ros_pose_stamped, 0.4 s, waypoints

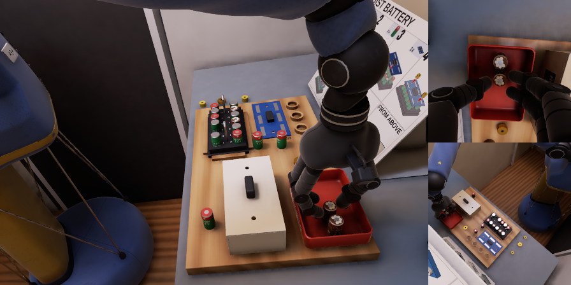R 574 -824 77, 0 0 -100, -87 49 0, 24, tips 0 -24 176, 15 23 178, -15 22 177. Base. Camera 287 -1038 515, 30 71 -64, 86 -50 -15
pose: {position: {x: 0.5736, y: -0.8235, z: 0.0767}, orientation: {x: 0.505, y: -0.863, z: 0.001, w: 0.000}}
gripper: {position: 0.0243}
thumb: {thumb_x: 0.0000, thumb_y: -0.0240, thumb_z: 0.1763}
index: {index_x: 0.0152, index_y: 0.0233, index_z: 0.1781}
middle: {middle_x: -0.0152, middle_y: 0.0223, middle_z: 0.1775}
base: {forward: 0.0000, left: 0.0000, turn_left: 0.000}

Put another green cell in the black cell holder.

pose: {position: {x: 0.5791, y: -0.8083, z: 0.1018}, orientation: {x: 0.477, y: -0.879, z: 0.000, w: 0.001}}
gripper: {position: 0.0254}
thumb: {thumb_x: 0.0000, thumb_y: -0.0248, thumb_z: 0.1763}
index: {index_x: 0.0152, index_y: 0.0236, index_z: 0.1776}
middle: {middle_x: -0.0152, middle_y: 0.0228, middle_z: 0.1776}
